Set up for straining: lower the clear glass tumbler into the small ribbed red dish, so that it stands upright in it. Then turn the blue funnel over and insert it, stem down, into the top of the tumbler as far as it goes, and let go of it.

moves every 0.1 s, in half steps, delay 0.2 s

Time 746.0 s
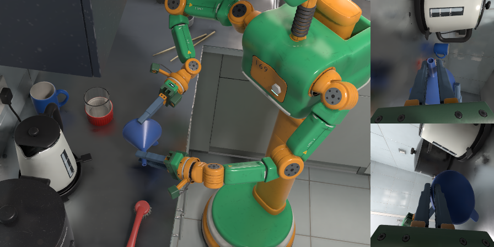C553 R485777462439515422491596525007e511741552 L484789444417532545468406507016e583770429

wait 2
L504500499500500500540
L504500501498500500540
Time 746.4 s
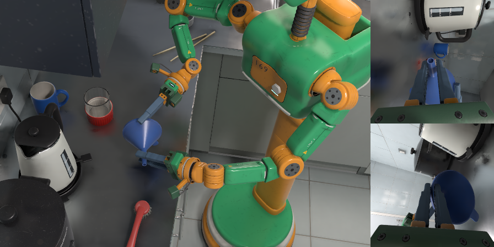C553 R485776462439515422491596526007e511741552 L484789444417532545468406507016e584770429

L502500502498500500540
L502498500500500500521
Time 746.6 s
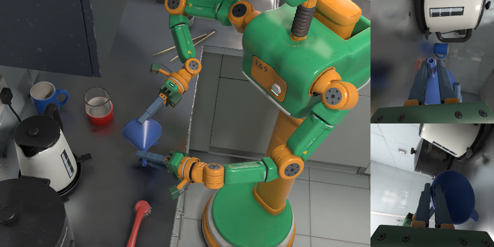C553 R485776462439515422491596525007e511741552 L484789444417532545468406508039e584771429

hold
hold
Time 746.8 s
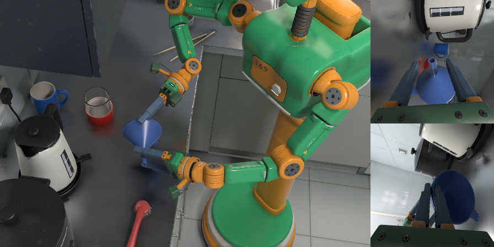C553 R485776462439515422491596525007e511741552 L484789444417532545468406508060e584770429

L512496496
L523492490e514508498
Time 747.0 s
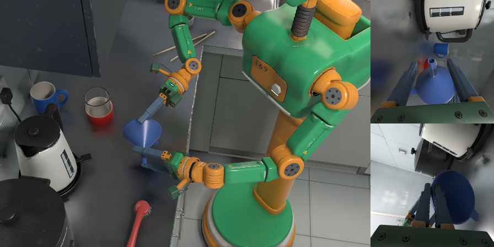C553 R485776462439515422491596525007e511741552 L484789444417532545468406507060e583770429

L538486482e527510492
L553480475500502500500e539512481
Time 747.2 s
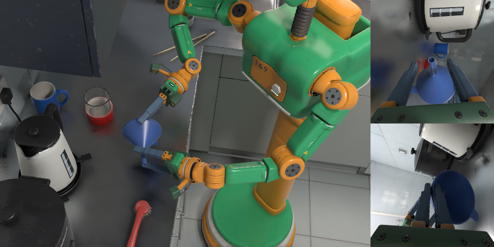C553 R485776462439515422491596525007e511741552 L485788443417532545468406508060e585771429

R502498502507500503500 L551480475e537508480
R497496505517498507500 L536486484
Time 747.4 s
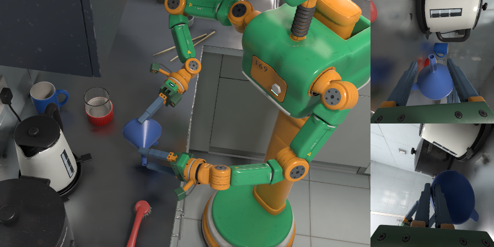C553 R485776462439515422491596525007e511741552 L489787441417532545467406508060e587772428

R491496506528498512500 L521492492
R489494506533498513500 L512496496
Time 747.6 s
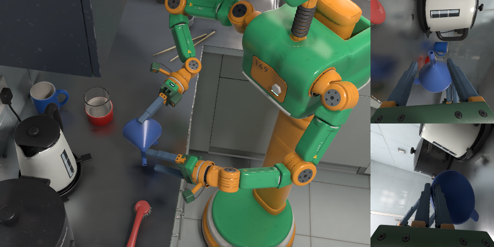C553 R485776462440518422489594531007e511740553 L494785438417532545467406508060e593773426

R489492506535498513500 L508496497
R491490506535498513500 L508496497
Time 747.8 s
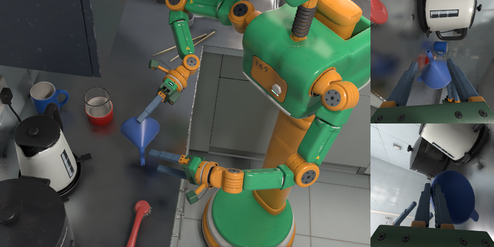C553 R483776462439523424485591539007e511739553 L495785438417533545467406508060e593773425

R490490504535498513500 L508498499
R490488504535498513500 L508498499
